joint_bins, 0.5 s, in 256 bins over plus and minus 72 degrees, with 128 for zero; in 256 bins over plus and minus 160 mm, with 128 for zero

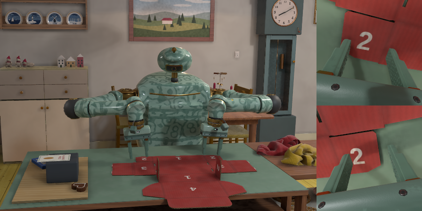R joints 104 56 -82 124 129 -110 104, 452 -200 25, 1 8 -100, -1 -100 -8, 56. L joints 111 37 -89 118 129 -105 112, 460 119 28, 0 -10 -100, -3 -100 10, 56. Torso joints 168. Base. Camera 2117 -384 545, -97 16 -18, 16 99 1

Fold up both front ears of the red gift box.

127 127 127 128 125 130 131 130 124 130 130 126 126 127 123 130 128 128 128 128
